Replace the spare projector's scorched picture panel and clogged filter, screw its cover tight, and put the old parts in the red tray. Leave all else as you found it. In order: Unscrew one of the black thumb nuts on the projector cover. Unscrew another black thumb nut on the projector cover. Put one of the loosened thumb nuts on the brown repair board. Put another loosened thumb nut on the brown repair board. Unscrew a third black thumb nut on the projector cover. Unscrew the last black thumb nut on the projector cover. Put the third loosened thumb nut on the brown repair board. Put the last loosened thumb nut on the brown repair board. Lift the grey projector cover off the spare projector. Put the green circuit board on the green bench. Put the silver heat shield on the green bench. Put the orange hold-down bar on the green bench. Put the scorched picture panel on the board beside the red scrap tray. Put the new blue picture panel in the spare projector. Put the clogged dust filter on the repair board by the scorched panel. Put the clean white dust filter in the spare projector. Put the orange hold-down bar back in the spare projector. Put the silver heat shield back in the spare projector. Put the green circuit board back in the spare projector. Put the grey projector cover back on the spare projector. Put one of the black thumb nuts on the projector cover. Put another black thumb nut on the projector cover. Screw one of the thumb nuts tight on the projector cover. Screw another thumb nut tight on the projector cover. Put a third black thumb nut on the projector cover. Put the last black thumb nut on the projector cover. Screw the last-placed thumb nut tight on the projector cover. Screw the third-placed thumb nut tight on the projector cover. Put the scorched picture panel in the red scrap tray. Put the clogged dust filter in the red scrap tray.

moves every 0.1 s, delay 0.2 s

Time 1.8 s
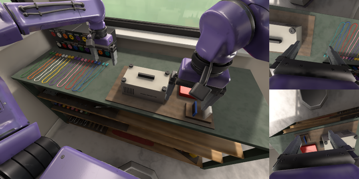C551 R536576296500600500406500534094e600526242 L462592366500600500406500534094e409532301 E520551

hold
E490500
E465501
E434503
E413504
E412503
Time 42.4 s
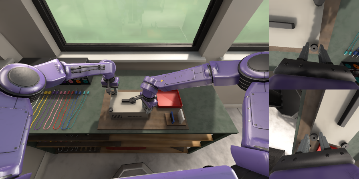C552 R516655330500600500469500595034e585558305 L463655360500600500405500530034e421562297 E494552

R500500500500570500500 L500500500500570500500e489514499
R500500500500570500500 L500500500500570500500
R500500500500570500500 L500500500500570500500e491516500
R500500499500571500500 L500500500500570500500
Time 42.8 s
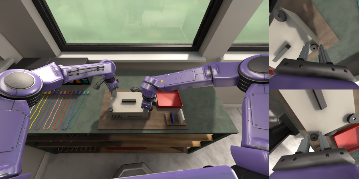C552 R516655330500600500550500587034e586560306 L463655360500600500458500591034e417568297 E494552

R500500500500571500500 L500500500500570500500e492516499
R500500500500570500500 L500500500500570500500
R500500500500570500500 L500501499500571500500
R500500500500570500500 L500500500500571500500e493514498
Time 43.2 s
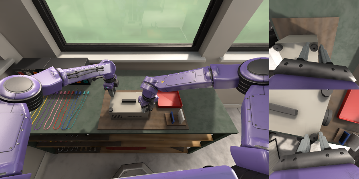C552 R516655330500600500598500521034e587563306 L463655360500600500539500592034e415573297 E494552

R500500499500571500500 L500500500500570500500
R500500500500570500500 L500500500500570500500
R500500499500570500500 L500500500500570499500e496514498
R500500500500570500500 L500500500500570500500
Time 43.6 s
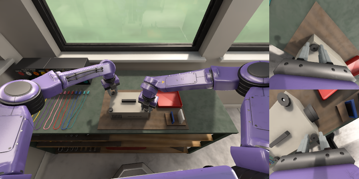C552 R516655330500600500581500441034e589566306 L463655360500600500595500532034e413577296 E494552

R500500500499571500500 L500500500500570500500
R500499500499567500500 L500500500500566500500e496512497
R500500500500547500500 L500500500500547500500
R500500500500525500500 L500500500500525500500
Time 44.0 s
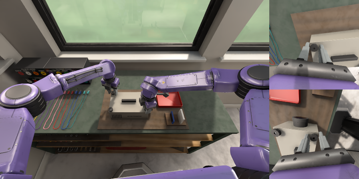C552 R516654330500600500511500401034e590569305 L463654360500600500587500451034e412580296 E494552

hold
hold
hold
hold
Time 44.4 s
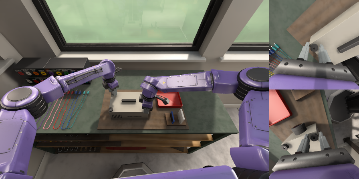C552 R516655330500600500479500402034e591570305 L463654360500600500568500426034e412582296 E494552

R500500499500499500484 L500500499500500500484
hold
R500500500 L500500500
hold
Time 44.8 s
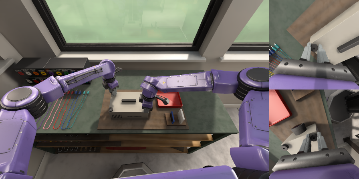C552 R516655329500600500480500402025e591570305 L463654360500600500568500426025e411582296 E494552

R500500500500488500500 L500500500500488499491
R500500500500466500490 L500500500500466499500
R500500500500445500500 L500500500500446500500e501491500
R500500500500434500500 L500500500500436500500
R500500500500431500500 L500500500500433500500
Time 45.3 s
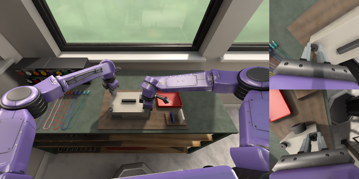C552 R516655330500600500502500400024e590569305 L463655360500600500582500443024e412580296 E494552

R500500500500430500500 L500500500500433500500e503489502
R500500500500430500500 L500500500500432500500
R500500500501430500500 L500500500500432500500
R500500500501430500500 L500500500500432500500e503489500
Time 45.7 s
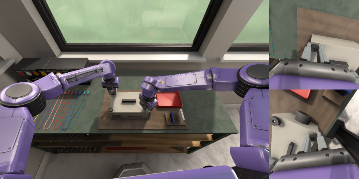C552 R516655330500600500574500433024e588565306 L463655360500600500598500519024e413577297 E494552

R500500500500430500500 L500500500500432500500
R500500500500430500500 L500500500501432500500
R500500500500430500500 L500500500501432500500e505488501
R500500500500430500500 L500500500501432500500
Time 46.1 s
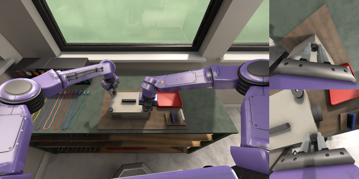C552 R516655330500600500600500510024e587563306 L463655360500600500554500584024e415573297 E494552

R500500500500430500500 L500500500500432500500
R500500500500430500500 L500500500500433500500
R500500500500430500500 L500500500500432500500e508486500
R500500500500430500500 L500500500500432500500
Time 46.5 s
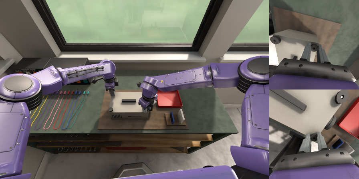C552 R516655330500600500560500580024e586560306 L463655360500600500477500597024e418568297 E494552

R500500500500429500500 L500500500500432500500
R500500500500429500500 L500500500500432501500e512487500
R500500500500430500500 L500500500500432501500
R500500500500430500500 L500500500500432500500
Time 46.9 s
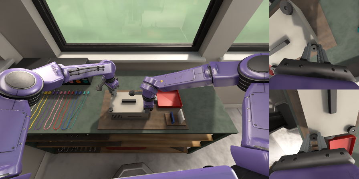C552 R516655330500600500480500598024e584558306 L463655360500600500414500550024e421563297 E494552

R500500500500430500500 L500500500500433500500e514486499
R500500500500430500500 L500500500500433500500
R500500500500430500500 L500500500500432500500e516489500
R500500500500430500500 L500500500500432501500
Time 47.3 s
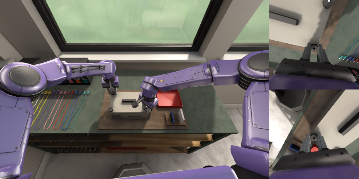C552 R516655330500600500414500551024e583556306 L463655360500600500404500472024e426558297 E494552

R500500500500430500500 L500500500500432500500e516490499
R500499500500442500500 L500499500500445500500
R500497500500464500500 L500497500500466500500
R500496500 L500496500
